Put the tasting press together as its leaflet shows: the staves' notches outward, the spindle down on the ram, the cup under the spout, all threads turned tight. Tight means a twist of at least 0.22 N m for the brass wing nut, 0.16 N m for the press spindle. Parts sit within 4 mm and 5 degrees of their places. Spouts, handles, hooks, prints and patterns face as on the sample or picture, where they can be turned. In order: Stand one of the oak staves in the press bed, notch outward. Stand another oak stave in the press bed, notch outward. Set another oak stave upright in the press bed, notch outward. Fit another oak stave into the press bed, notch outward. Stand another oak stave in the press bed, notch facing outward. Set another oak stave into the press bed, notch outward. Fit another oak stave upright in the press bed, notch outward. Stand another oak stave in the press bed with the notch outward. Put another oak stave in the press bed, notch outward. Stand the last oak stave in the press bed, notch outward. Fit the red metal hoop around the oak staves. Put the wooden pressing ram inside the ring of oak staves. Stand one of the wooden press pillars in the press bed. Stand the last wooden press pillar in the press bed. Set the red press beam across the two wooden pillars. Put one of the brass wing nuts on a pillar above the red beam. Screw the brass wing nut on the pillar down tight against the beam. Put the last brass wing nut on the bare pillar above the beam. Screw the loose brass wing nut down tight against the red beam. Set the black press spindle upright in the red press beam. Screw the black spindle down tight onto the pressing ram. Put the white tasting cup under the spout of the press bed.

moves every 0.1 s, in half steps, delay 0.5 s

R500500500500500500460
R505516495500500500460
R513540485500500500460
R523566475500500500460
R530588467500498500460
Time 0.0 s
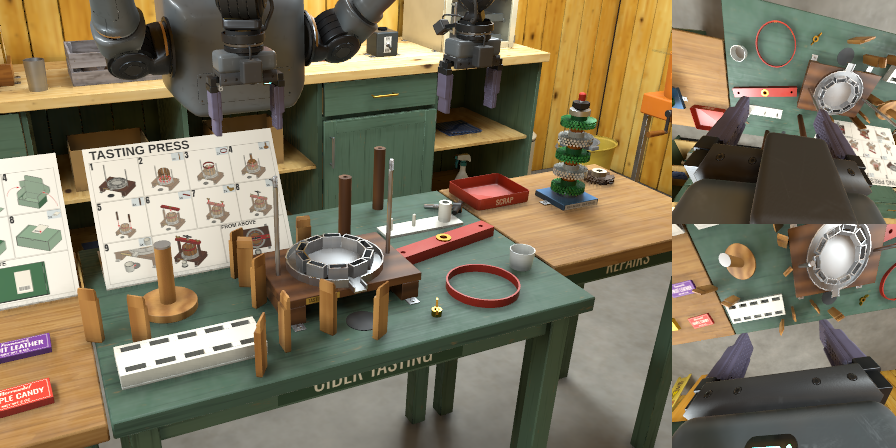C525 R463585529500600500592500540094e397510567 L564587573500600500408500460094e557513648

R531604463500498500468
R533610463
R533612463498500500500
R532612465e540588465
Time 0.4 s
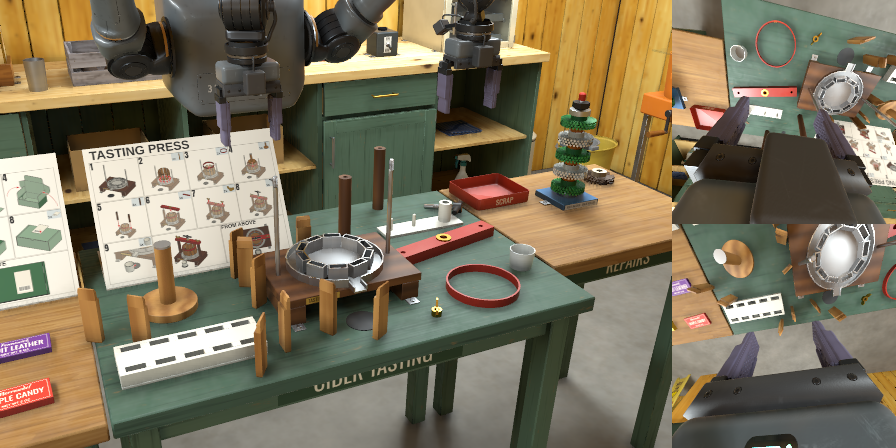C525 R465591526500600500592500540069e399512565 L564587573500600500408500460094e557513648

R527610470
R523608473e534586477
R518592480498498498500e527576482
R510570490e516550490
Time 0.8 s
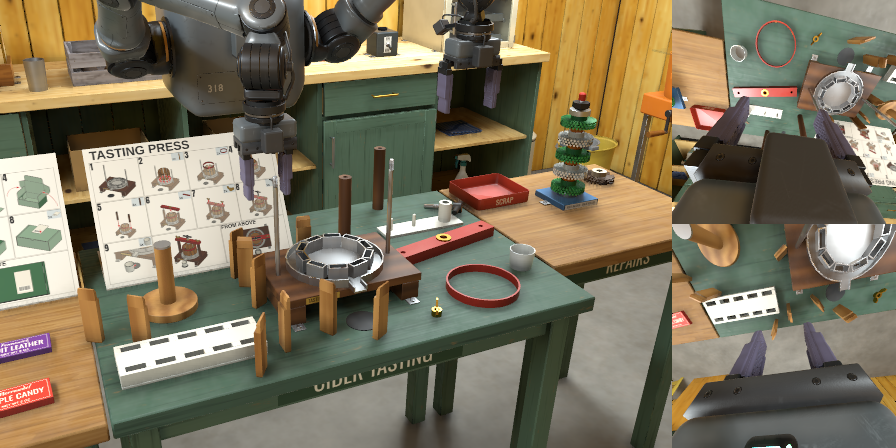C525 R473617517499600501591500541054e410529555 L564587573500600500408500460094e557513648

R503540493e509526496
R501514496
R502502500500500500500
hold
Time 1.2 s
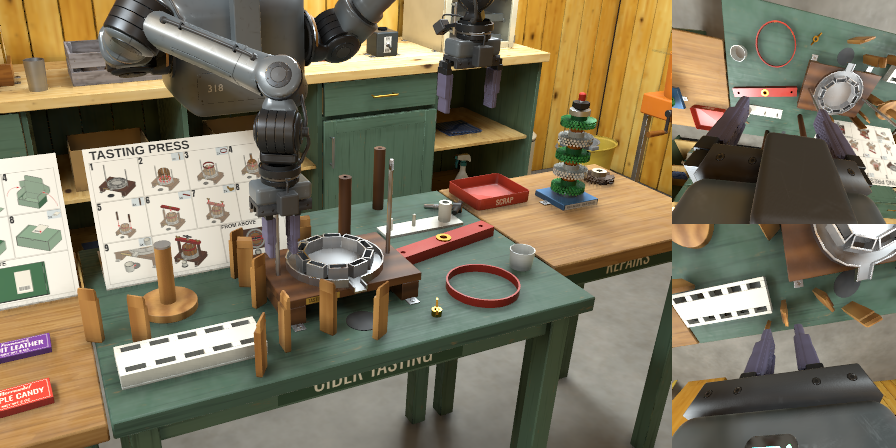C525 R478639512499600500591500541030e418548549 L564587573500600500408500460094e557513648

hold
R500518500
R500538500
R498548500500500498500e494542489
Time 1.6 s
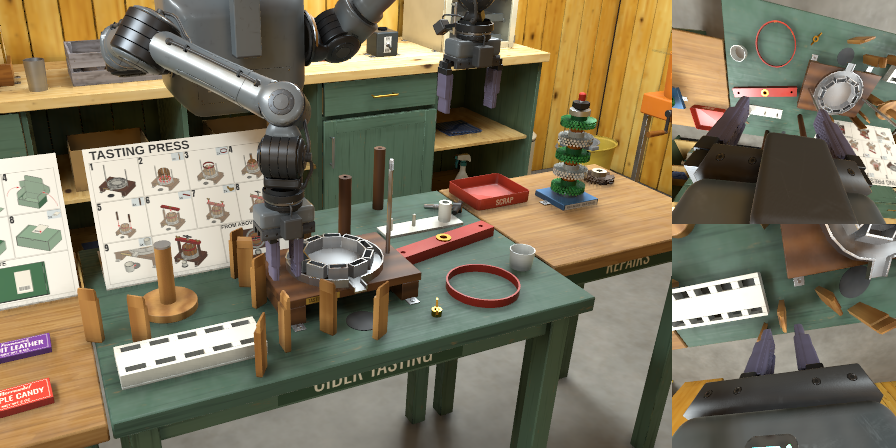C525 R479645511500600500591500541030e419551549 L564587573500600500408500460094e557513648

R498546498
R498540498
R500528500
R500514500
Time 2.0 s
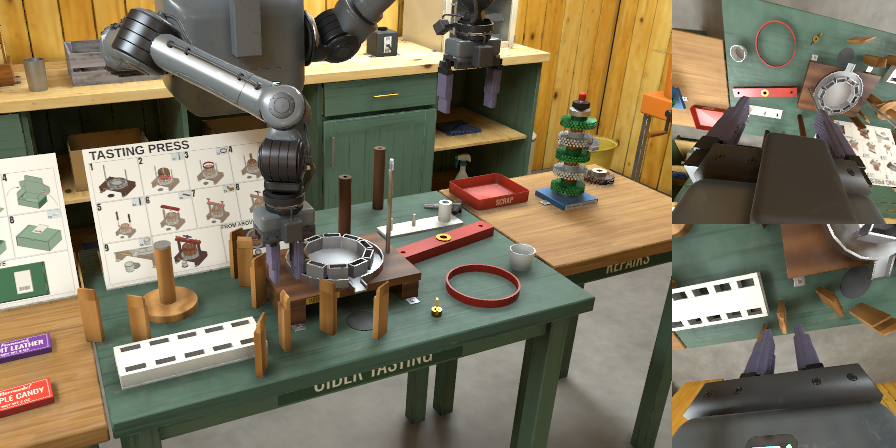C525 R479649511499600500591501541030e419554549 L564587573500600500408500460094e557513648

hold
hold
R500500500500500500470
hold
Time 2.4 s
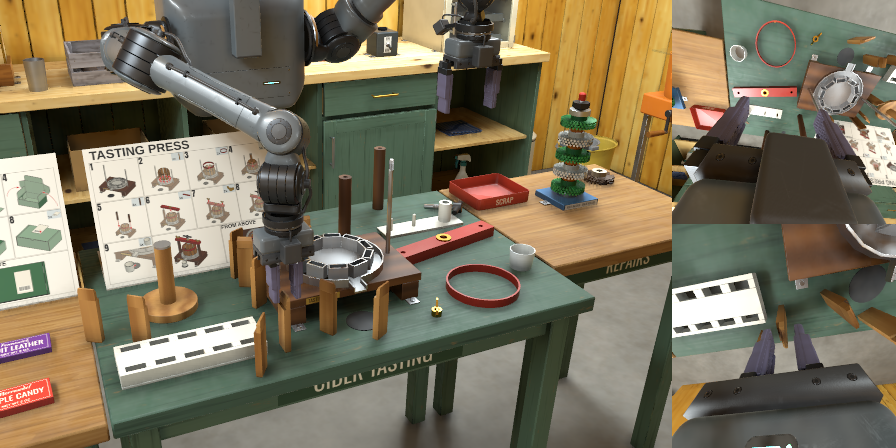C525 R478657511500600500591500541030e419560547 L564587573500600500408500460094e557513648

hold
hold
hold
hold
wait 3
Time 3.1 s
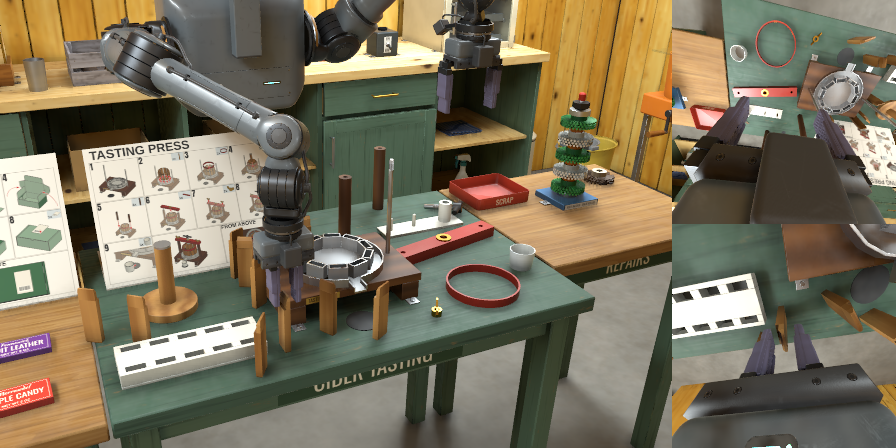C525 R478658511500600500591500541023e419561547 L564587573500600500408500460094e557513648

hold
R500474500
R501448506500496500500
R510432529500484500500
R520430557500470500500
R527432580500462500500e497438513
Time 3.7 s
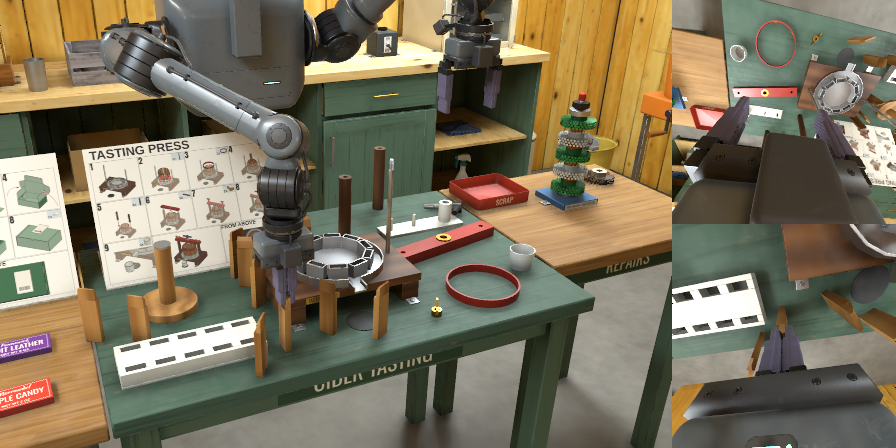C525 R478658511500600500591500541006e419561547 L564587573500600500408500460094e557513648

R530436594500458502500
R531444602500458502500
R534450603502458500500
R530464596502462500500
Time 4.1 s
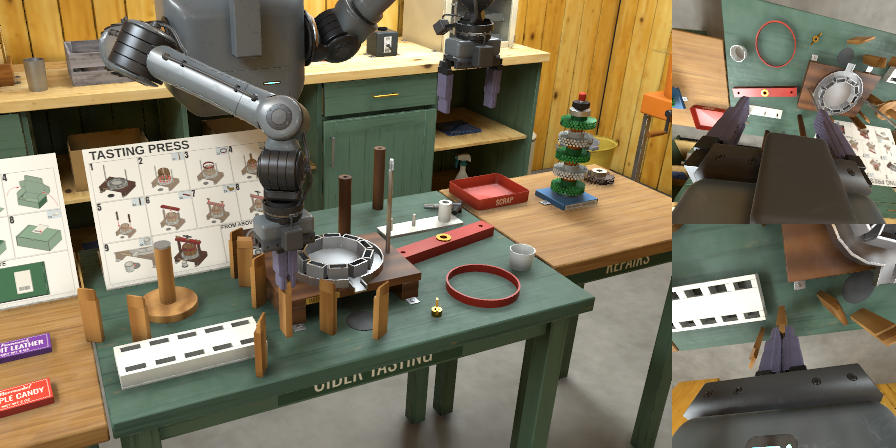C525 R479649513500600499589500546006e417555547 L564587573500600500408500460094e557513648

R525482581500470502500
R517506552500480502500
R509522525500488500500
R502518508
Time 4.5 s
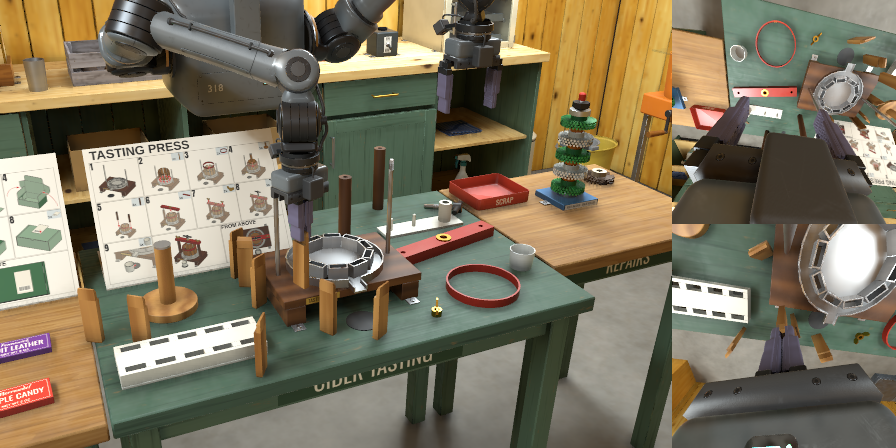C525 R486633536500600499568501574006e417541552 L564587573500600500408500460094e557513648

R500506502e502498502
Re500496502
R502500500
hold
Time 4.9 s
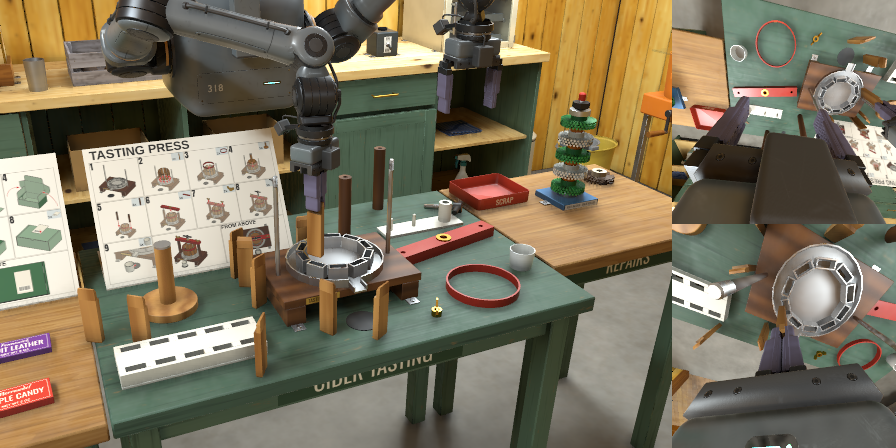C525 R491630550500600499552501585006e420539554 L564587573500600500408500460094e557513648

hold
hold
R500512498502500500500
R500522498
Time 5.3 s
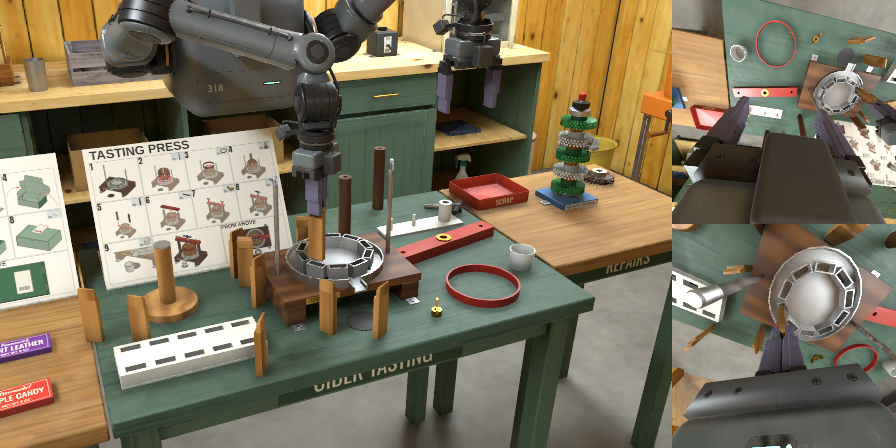C525 R491633551500600499551501586006e421540554 L564587573500600500408500460094e557513648

R500528500
R500530502
R500534500
R500532500
R500520500
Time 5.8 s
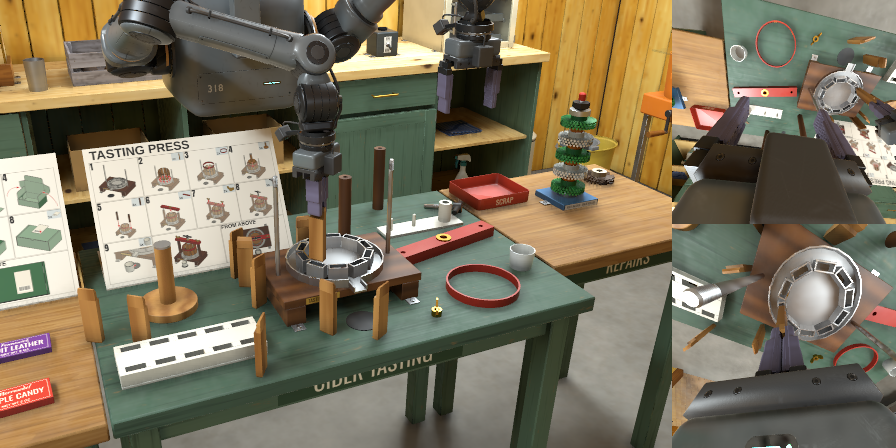C525 R492634551500600500551500586006e421541554 L564587573500600500408500460094e557513648

R500506500
hold
hold
R500506500500500500515
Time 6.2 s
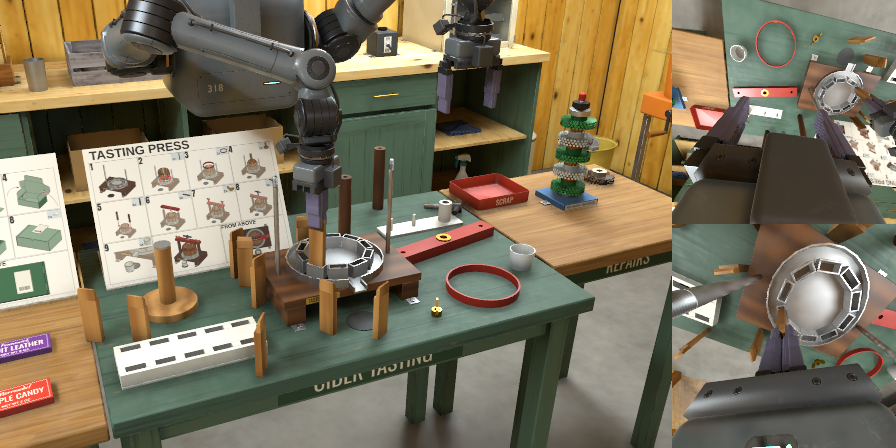C525 R492640551500600500551500586006e422545552 L564587573500600500408500460094e557513648

hold
hold
hold
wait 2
R500498500
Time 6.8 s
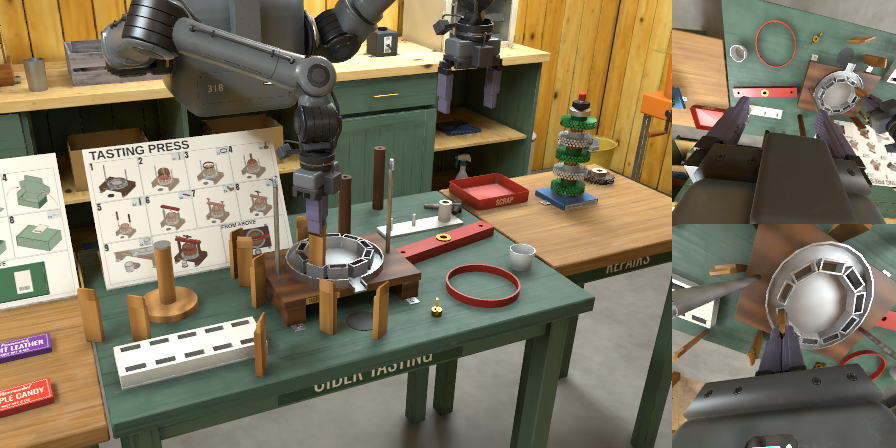C525 R492642551500600500551500586006e423546552 L564587573500600500408500460094e557513648

hold
hold
hold
R500476500e499480506
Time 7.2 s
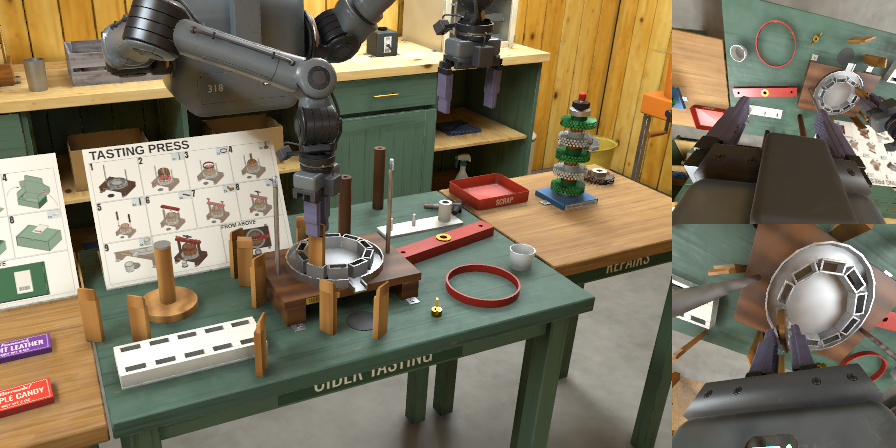C525 R492643551500600500551500586021e423547552 L564587573500600500408500460094e557513648

R498454502500496500509e496466509
R495450517500478500500e492462510
R490460539500454502500e488462511
R482474563500434502500e490464512
R480486580500422500500e490466512
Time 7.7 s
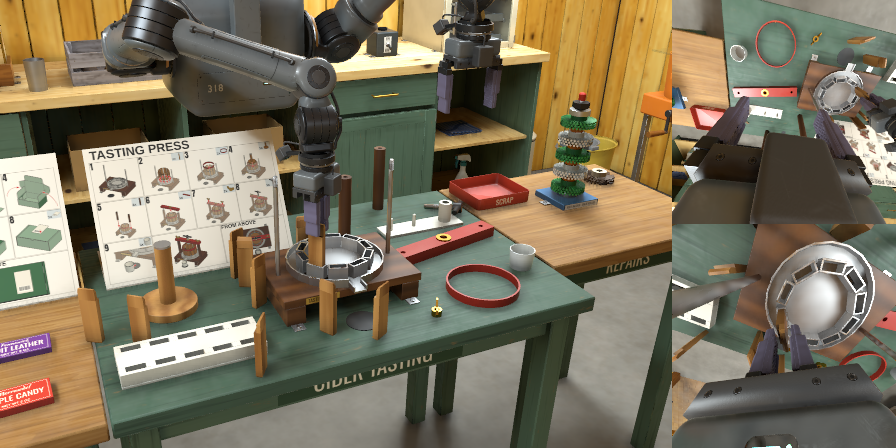C525 R491643551500600500551500586021e423546552 L564587573500600500408500460094e557513648

R479496586502418500500e494472511
R477504584502418500500e500478512
R477514584500418500500
R476522582500418500500
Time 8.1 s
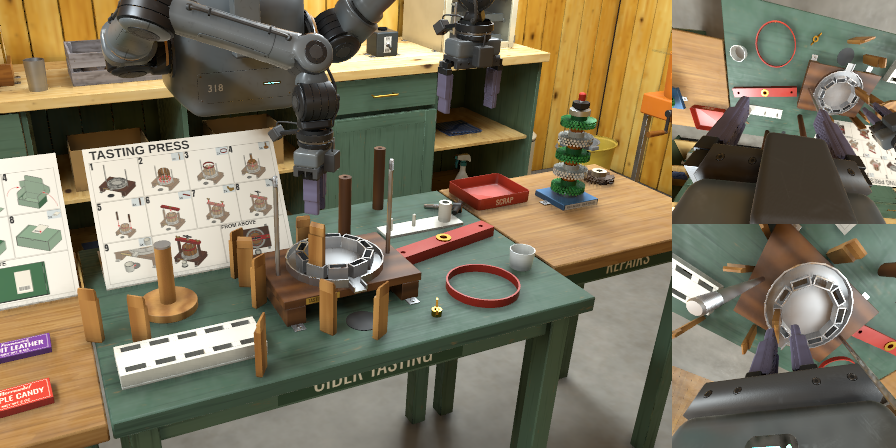C525 R490633557500600500528500596027e421538554 L564587573500600500408500460094e557513648

R479534578500420502500
R483542567502424502500e529504512
R489544545502438500500e527508511
R492538522500456500500
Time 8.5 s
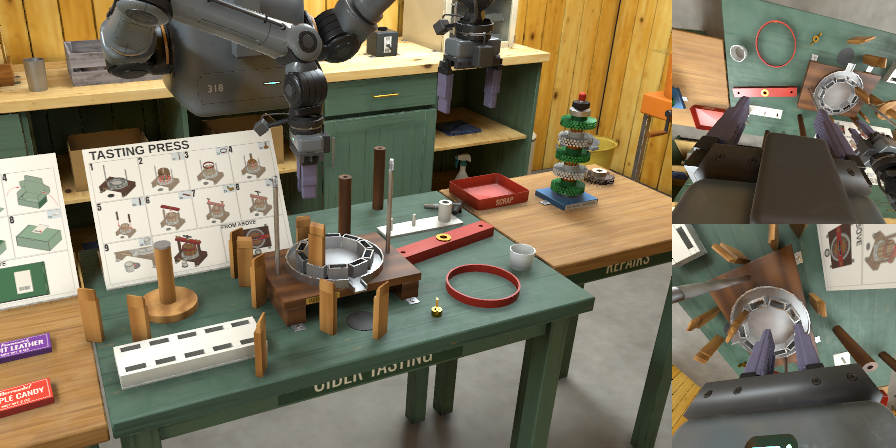C525 R485632575500600500467500594030e419532557 L564587573500600500408500460094e557513648

R496522509500476500500
R500508502
hold
hold
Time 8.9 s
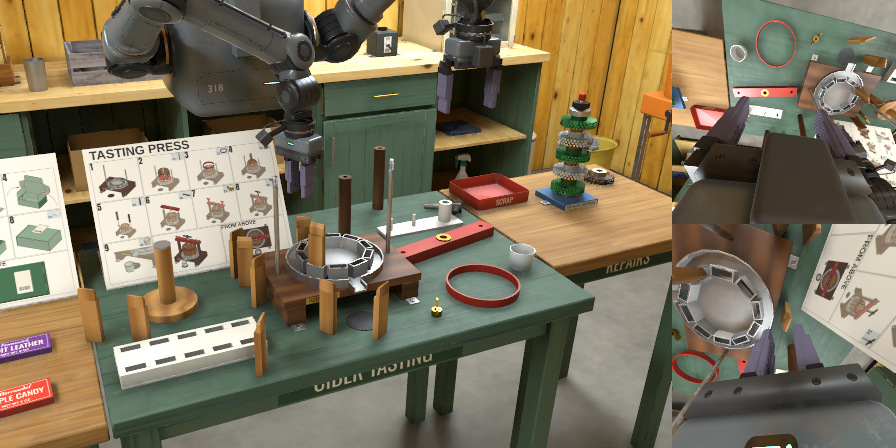C525 R481640591500600500420500560030e425532560 L564587573500600500408500460094e557513648

hold
R502502500500522500500
R506506499500546500500
R508510500500564500500
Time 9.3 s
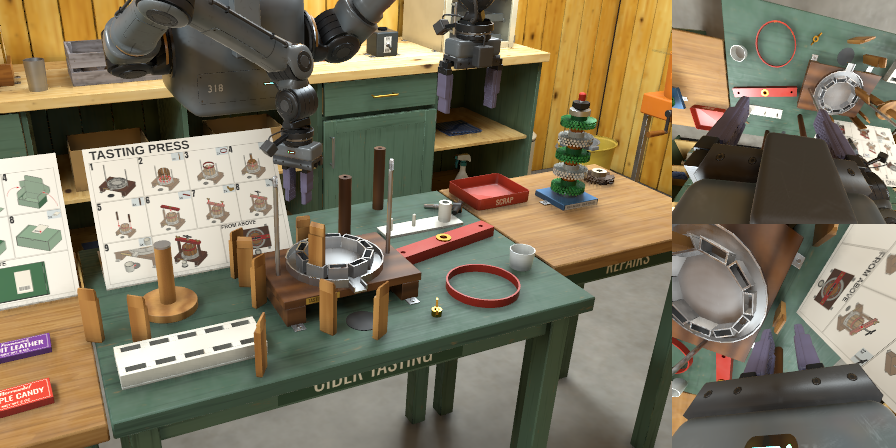C525 R480644593500600500412500547030e428533560 L564587573500600500408500460094e557513648

R508512500500574500500e507524493
R506514501500568500500e507520494
R506516499500556500500
R504532499500532500500
R500548502
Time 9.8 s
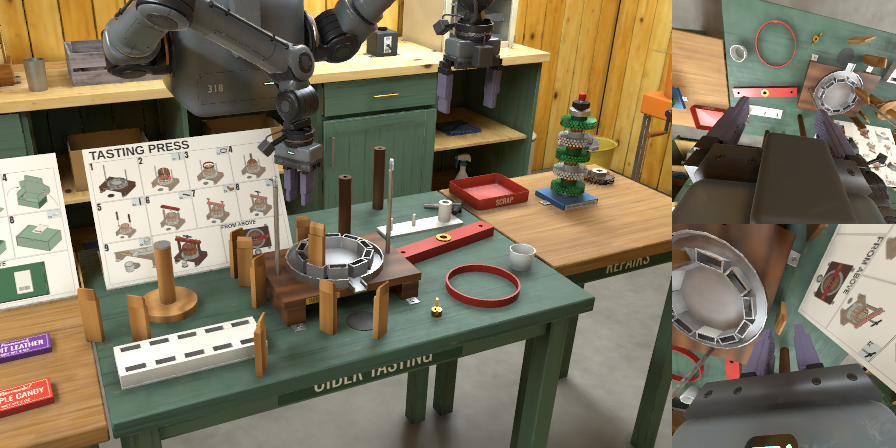C525 R481645593500600500421500561030e428535560 L564587573500600500408500460094e557513648

R500548502
R500536500500500500470
R500520500
hold
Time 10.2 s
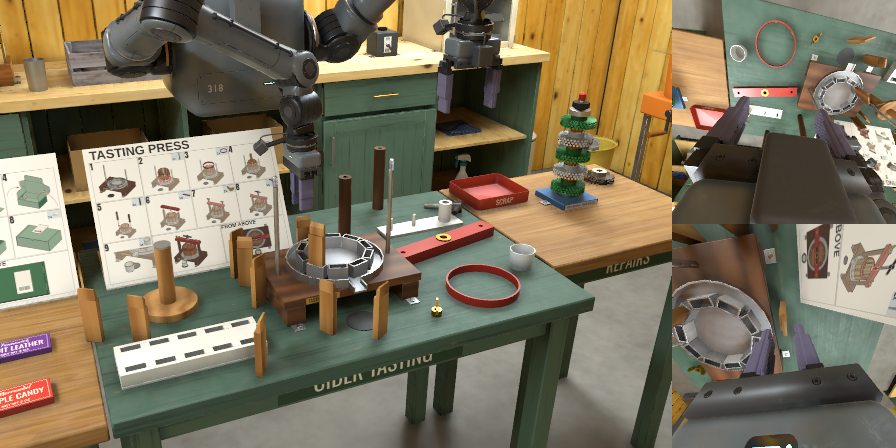C525 R482648593500600500460500592030e429541558 L564587573500600500408500460094e557513648

hold
R500498498
hold
hold
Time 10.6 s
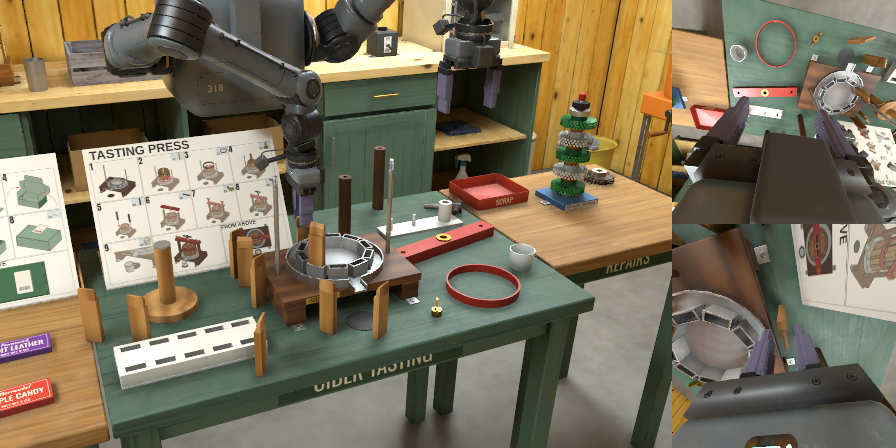C525 R483658593500600500464500593030e432548557 L564587573500600500408500460094e557513648

hold
R500472500
R500444500e485458505
R500420500e477442509
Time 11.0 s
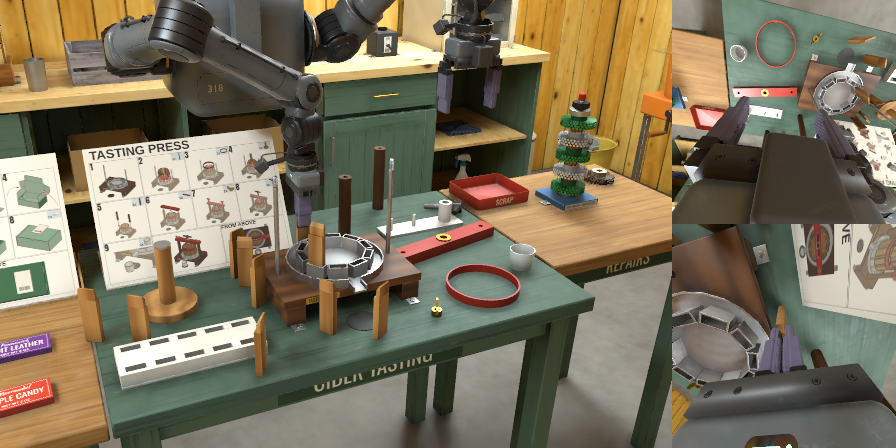C525 R483658593500600500464500593006e432548557 L564587573500600500408500460094e557513648

R502408500e471440510
R513418493500502500500e478452511
R527440484500506500500e492468512
R556456464500510500500e514482518
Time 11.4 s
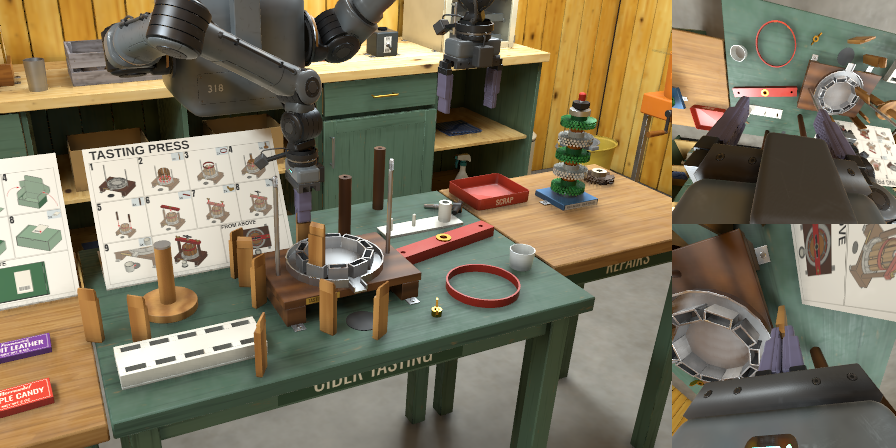C525 R483654593500600500464500593006e432547557 L564587573500600500408500460094e557513648

R579464445500514500500e529492523
R580472424500516500500e531498522
R567478407498516500500
R543484393498516498500
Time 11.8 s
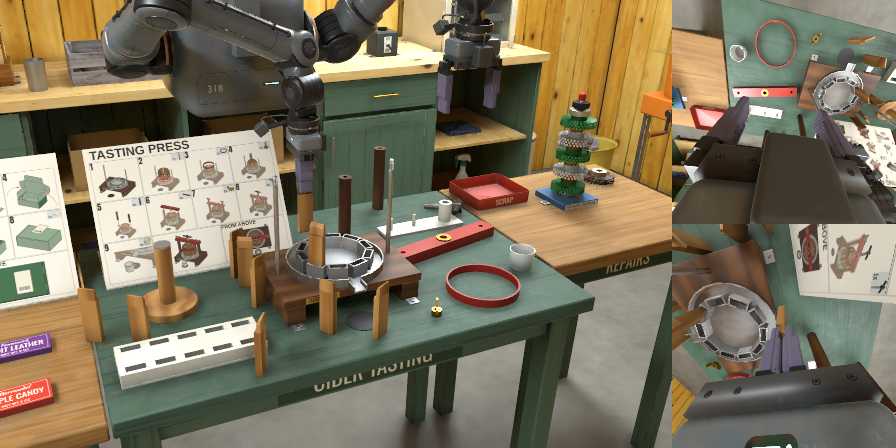C525 R485636592500600500465500594006e426535559 L564587573500600500408500460094e557513648

R521492385498518498500
R498504390500516500500
R487512407500514500500
R488524439498510498500e493514487
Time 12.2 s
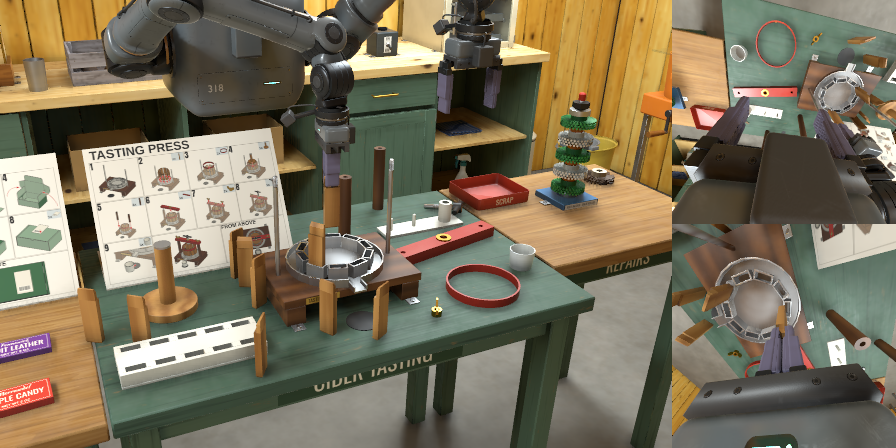C525 R500629578500600501475499597006e431532563 L564587573500600500408500460094e557513648

R494532471e501512494
R498522492
R500508500500500500500
R500500500
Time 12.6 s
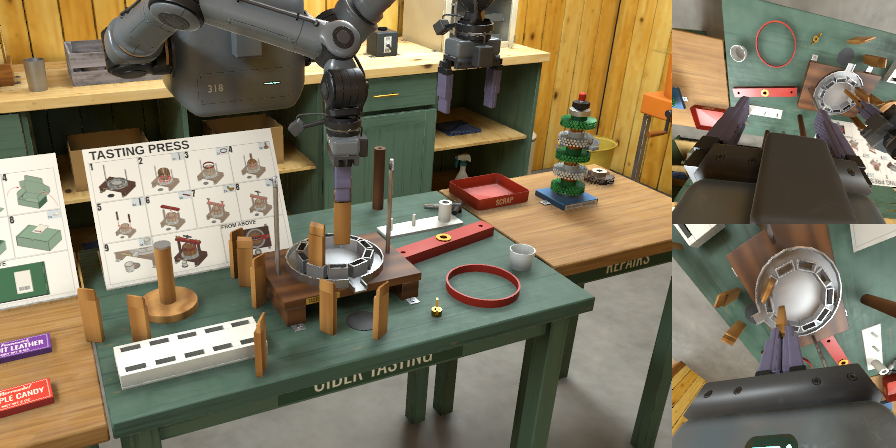C525 R503628554500600501487499599006e432535563 L564587573500600500408500460094e557513648

hold
hold
hold
R500510502
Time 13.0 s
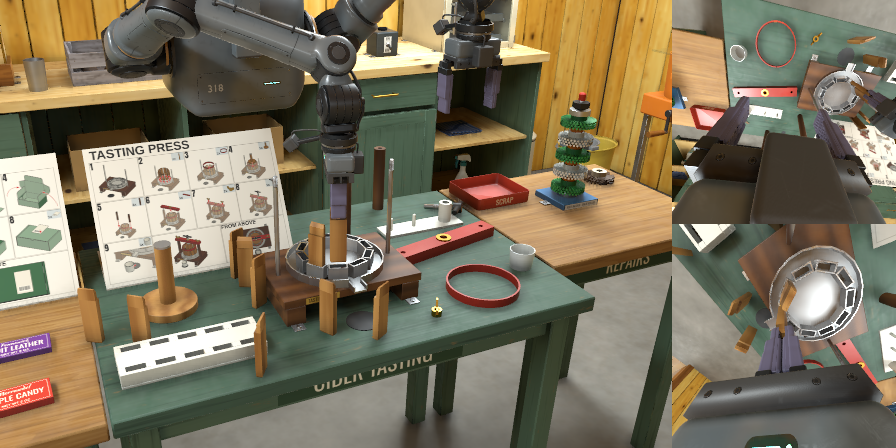C525 R502633548500600499491501600006e432538561 L564587573500600500408500460094e557513648

R501522504
R499528504
R500528500
R500532500
R500530500
R500518500
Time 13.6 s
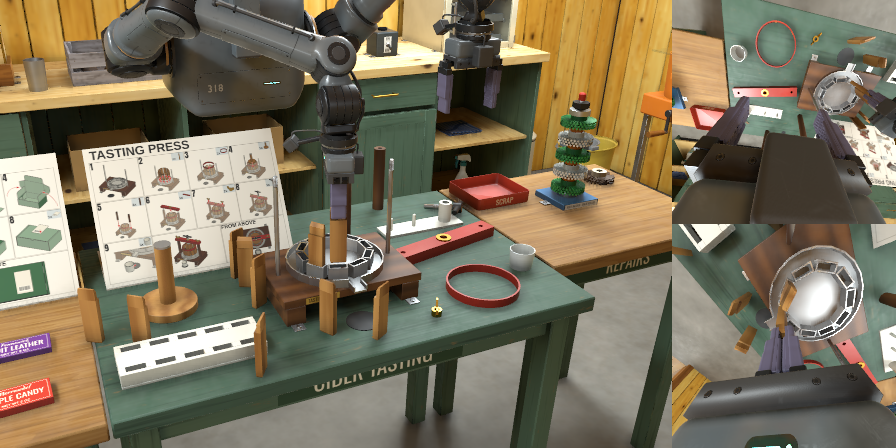C525 R502635548500600500491500600006e432539560 L564587573500600500408500460094e557513648

hold
R500500500
hold
R500500500500500500515
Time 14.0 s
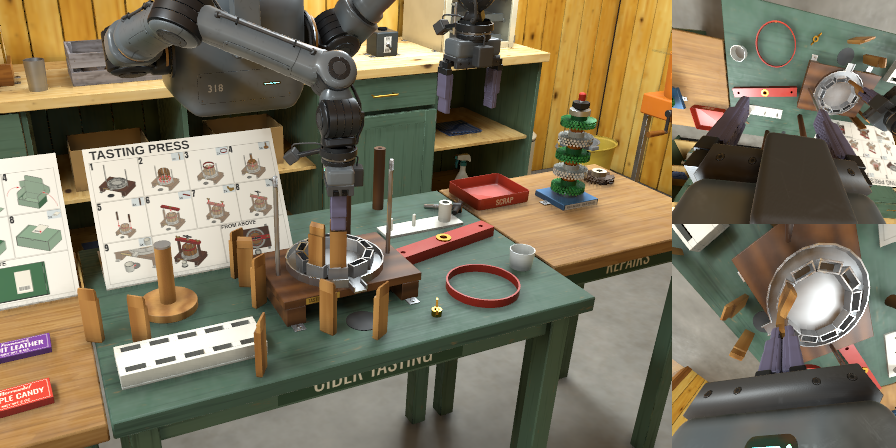C525 R502641549500600500490500600006e433542559 L564587573500600500408500460094e557513648

hold
hold
hold
hold
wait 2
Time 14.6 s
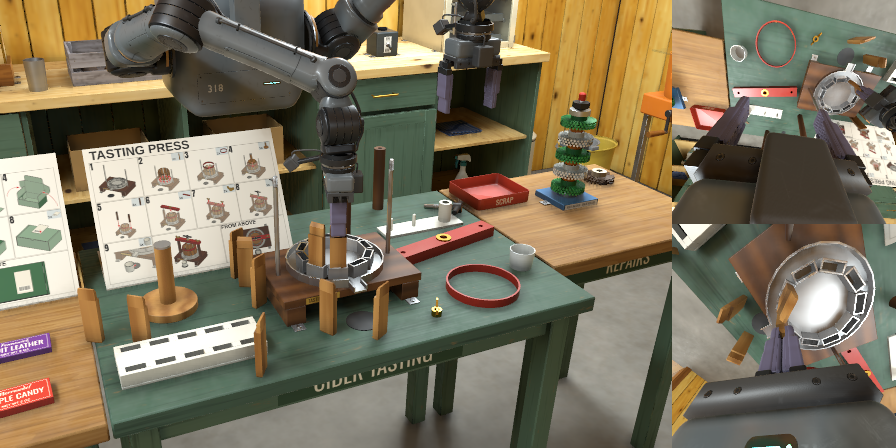C525 R502643549500600499490501600006e433544559 L564587573500600500408500460094e557513648

hold
R500478500
R500458498500502500509
R497458486500514500500
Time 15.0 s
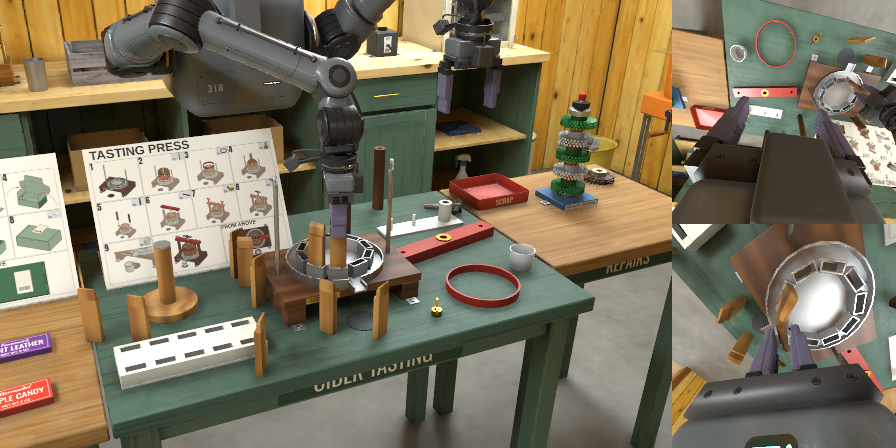C525 R502643549500600499490501600021e433544559 L564587573500600500408500460094e557513648

R494472473502526500500
R491494447502544500500
R487518427500558502500e500528490
R485534417500564502500e504540489
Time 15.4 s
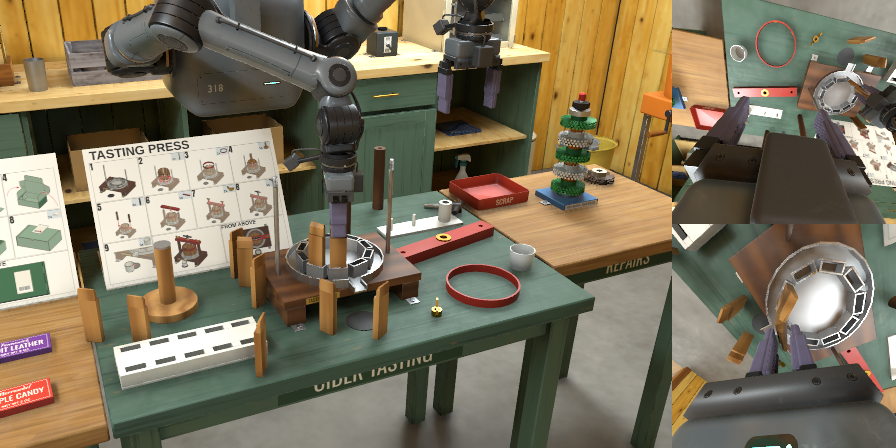C525 R502640549500600499491501600021e432541559 L564587573500600500408500460094e557513648

R485540419500564500500e503548487
R486536433500554500500
R491526455500538500500
R496514478500520500500
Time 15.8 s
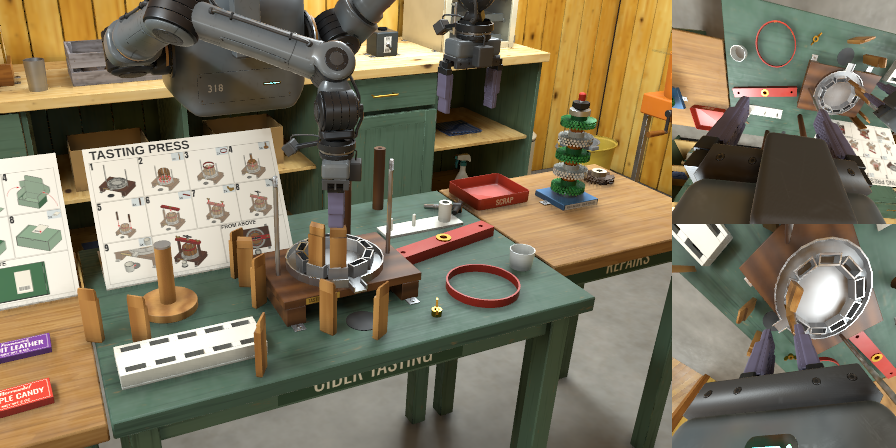C525 R501635542501600500510500599030e431542558 L564587573500600500408500460094e557513648

hold
R502500500
hold
hold
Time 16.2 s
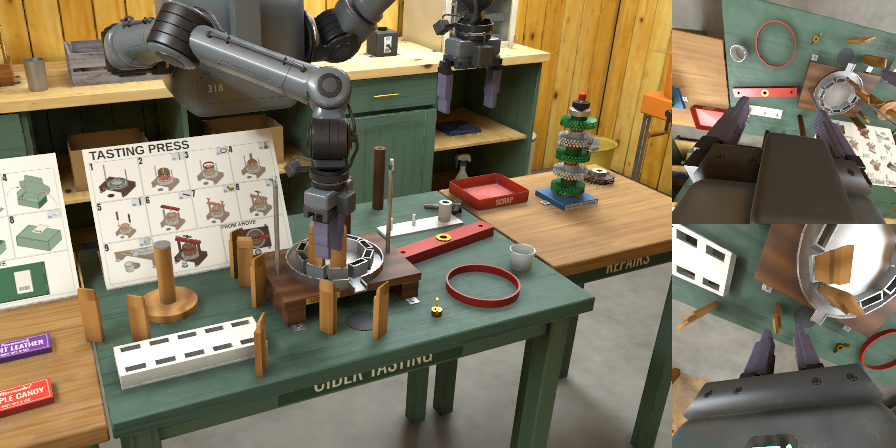C525 R497643525500600501554499584030e433552556 L564587573500600500408500460094e557513648

hold
R500520500
R502540500
R502550500498502500500
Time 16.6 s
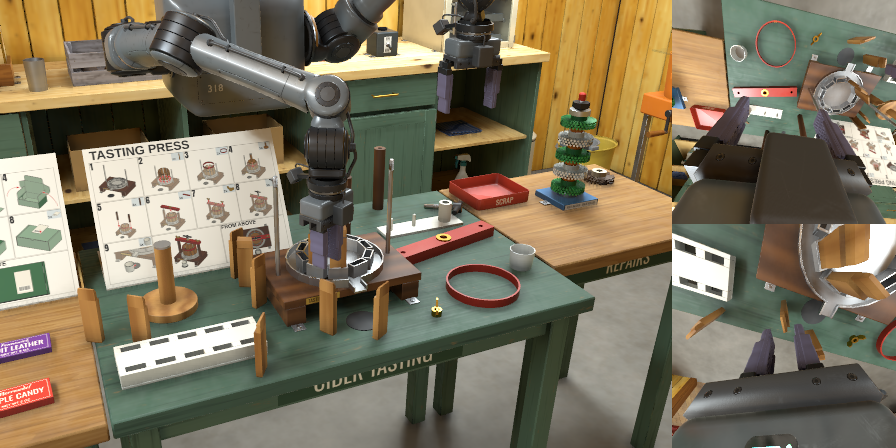C525 R497645523500600501561499579030e433554556 L564587573500600500408500460094e557513648

R502550500
R500540500
R500528500
R500516498
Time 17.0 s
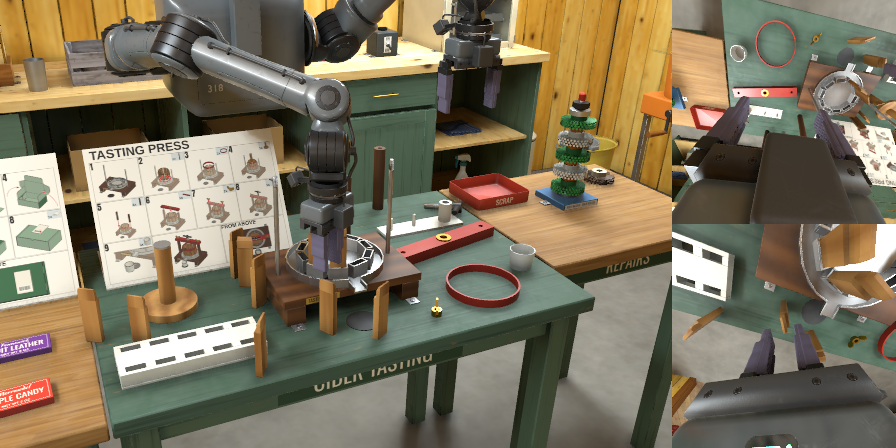C525 R497648523500600501561499579030e433555556 L564587573500600500408500460094e557513648

hold
hold
R500500500500500498470
hold
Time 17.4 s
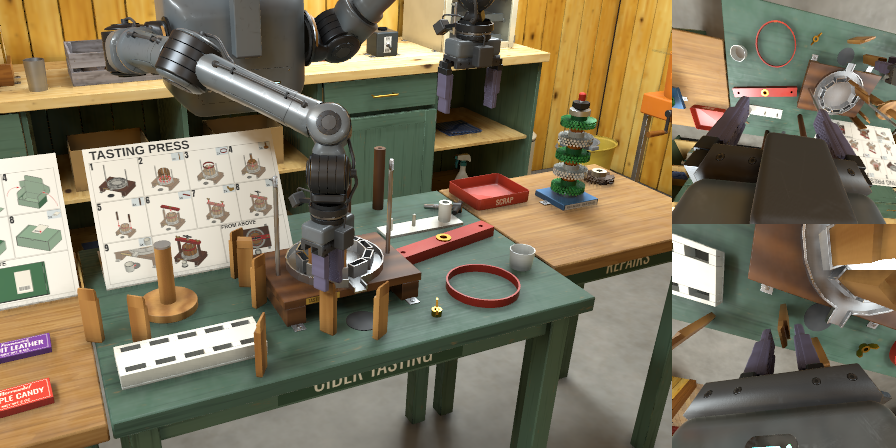C525 R497657523500600500561500579030e435562556 L564587573500600500408500460094e557513648

hold
hold
hold
hold
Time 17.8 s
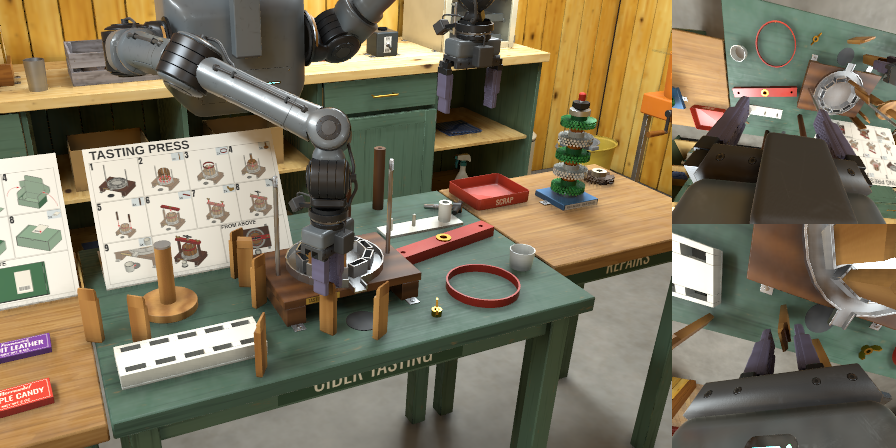C525 R497659522500600500561500579030e435563556 L564587573500600500408500460094e557513648

hold
hold
R500472500
R500440502500498500500
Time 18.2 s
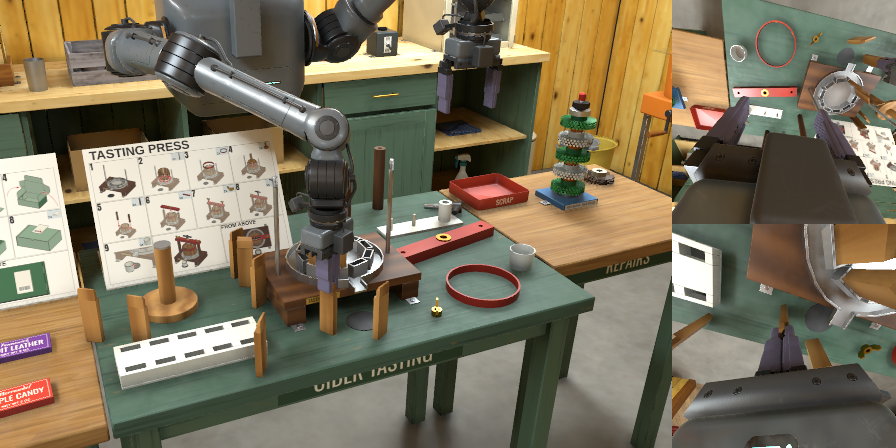C525 R497659522501600500561500579006e434563555 L564587573500600500408500460094e557513648

R501410504500496500500e493438506
R500394508500496502500e490428510
R501384516500496502500e491426516
R506384527500496500500e490428518
R509390545500496500500e491422526
R511402561502496500500e492422532
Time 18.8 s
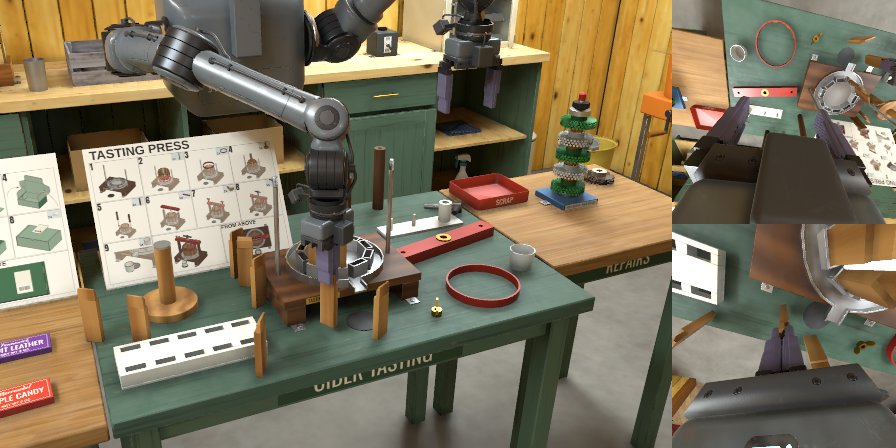C525 R497652523501600499561500579006e433559555 L564587573500600500408500460094e557513648

R517426582502496500500e493430536
R521454600500496500500e496450529
R521488612500496500500e503478516
R523516614502496500500e509500506
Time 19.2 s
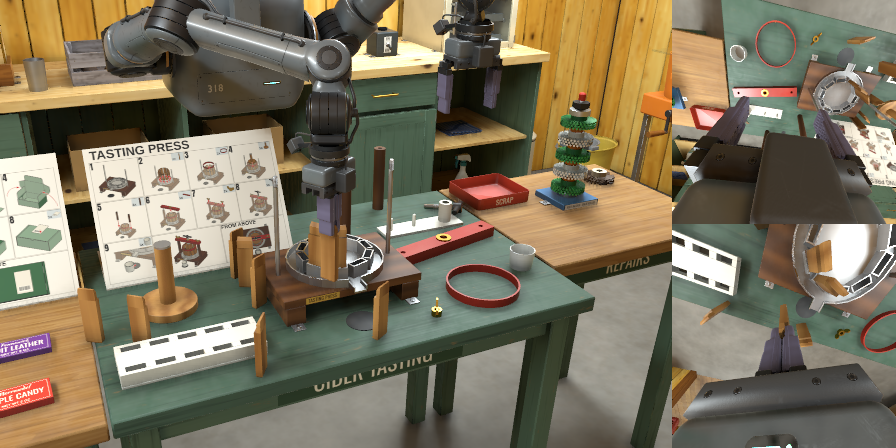C525 R498628526501600499558500581006e431543558 L564587573500600500408500460094e557513648

R523540610502496500500e519516502
R521556604502494500500e527526503
R519568594e533536501
R517572580500496500500e534548497
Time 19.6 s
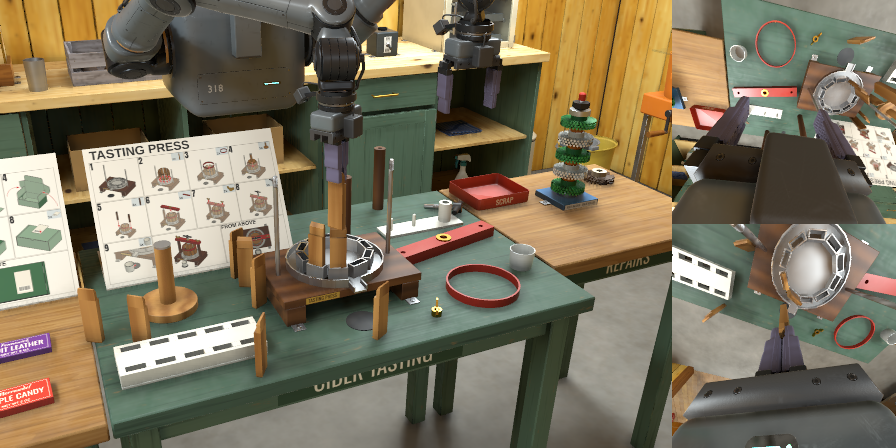C525 R502611547501600499555500583006e429527566 L564587573500600500408500460094e557513648

R510564551e526542497
R505552524
R501528506
hold
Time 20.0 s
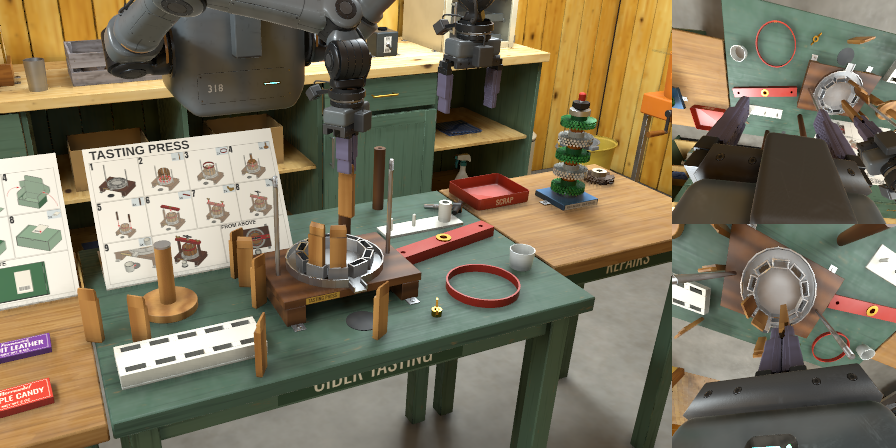C525 R506618568501600500553500585006e433530566 L564587573500600500408500460094e557513648

R500500500
hold
hold
R500512498502498500500
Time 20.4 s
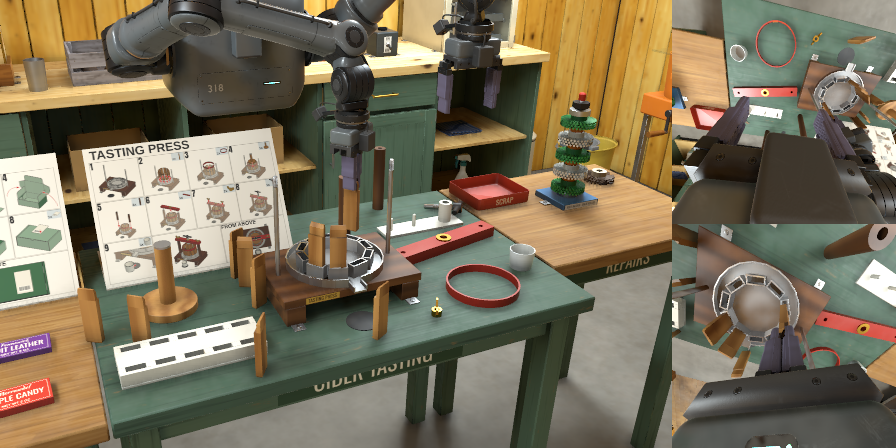C525 R509632580501600500551500586006e439539566 L564587573500600500408500460094e557513648

R500522498
R498528498
R500528500
R500530500
R500530500
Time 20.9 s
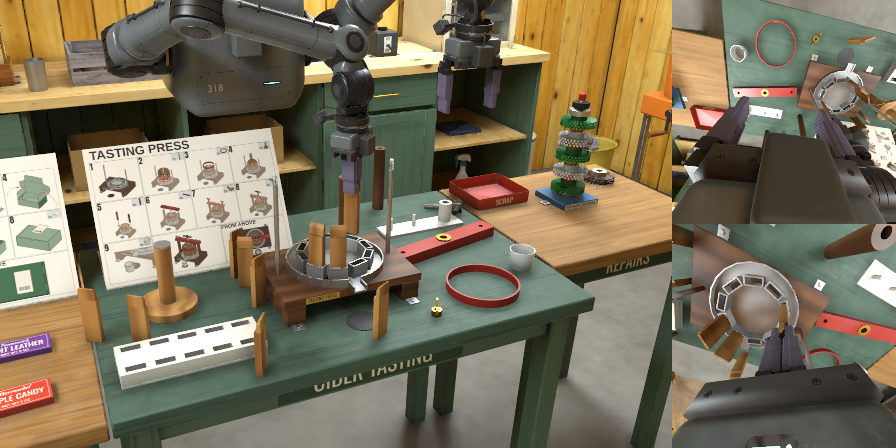C525 R509634580501600500551500586006e440540566 L564587573500600500408500460094e557513648

R500520500
hold
hold
R500502500500500500515
